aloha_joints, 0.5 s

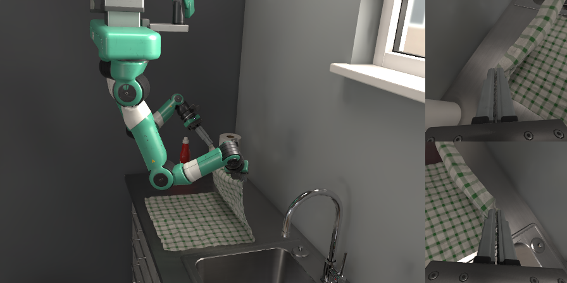R joints 24 15 108 -134 100 -66, 414 -199 265, 49 55 -67, 82 -55 14, 2. L joints 26 15 108 -135 100 -66, 419 214 266, 52 -52 -68, -80 -58 -16, 2. Torso joints 529. Base. Camera -220 -1568 927, 33 89 -33, 94 -33 6
[0.448, 0.265, 1.881, -2.357, 1.738, -1.156, 0.02, 0.426, 0.253, 1.891, -2.337, 1.749, -1.151, 0.03, 0.529, 0.000, 0.000, 0.000]

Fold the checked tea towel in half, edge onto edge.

[0.448, 0.266, 1.880, -2.357, 1.738, -1.157, 0.05, 0.426, 0.255, 1.889, -2.338, 1.750, -1.152, 0.01, 0.529, -0.005, 0.000, 0.000]
